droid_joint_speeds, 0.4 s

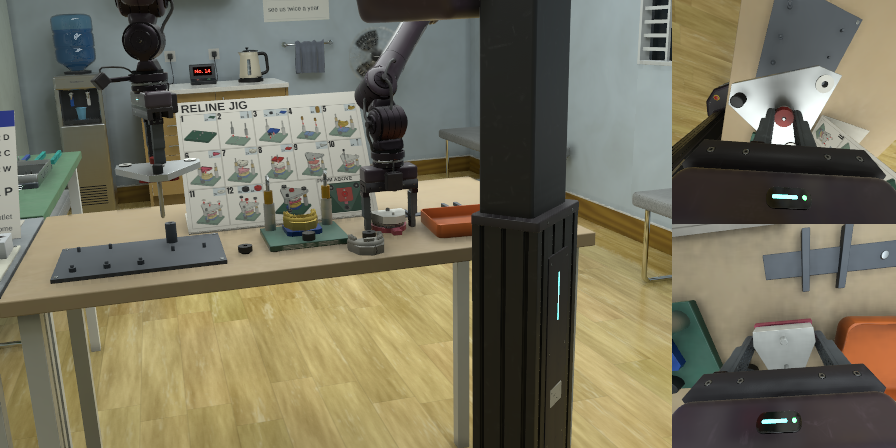R joints 62 34 -126 106 -43 -35 12, 253 -141 14, 0 0 -100, -62 -79 0, 85. L joints 93 41 -117 89 -65 3 25, 511 234 197, 0 0 -100, 92 -39 0, 26. Torso joints 897. Base. Camera -602 1089 413, 61 -75 -26, -78 -62 -5

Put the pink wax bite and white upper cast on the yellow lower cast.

[0.00, 0.00, 0.00, 0.00, 0.00, 0.00, 0.00, 0.44, 0.00, 0.00, 0.00, 0.00, 0.00, 0.00, 0.00, 1.00, 0.000, 0.000, 0.000, 0.000]
